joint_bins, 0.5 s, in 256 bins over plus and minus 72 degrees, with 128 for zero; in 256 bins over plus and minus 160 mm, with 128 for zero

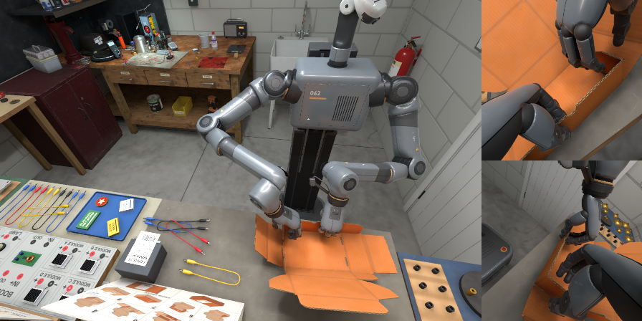R joints 39 60 -48 114 87 -69 -41, 487 -141 75, 0 -15 -99, -4 99 -15, 35, tips 17 21 123, 26 73 124, 6 73 124, -15 73 121. L joints 25 25 -55 117 15 -94 63, 448 2 45, -23 -1 -97, -97 8 23, 0, tips 17 -36 123, 24 -51 124, 6 -49 123, -12 -46 120. Torso joints 722. Base. Camera 920 -190 831, -70 -15 -70, -16 99 -4

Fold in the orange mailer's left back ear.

129 123 121 125 117 127 132 93 128 129 128 128 127 128 128 126 128 128 128 128 128 128 128 128 128 128 128 0 128 128 128 128 128 128 128 128 128 128 128 128 128 128 128 128
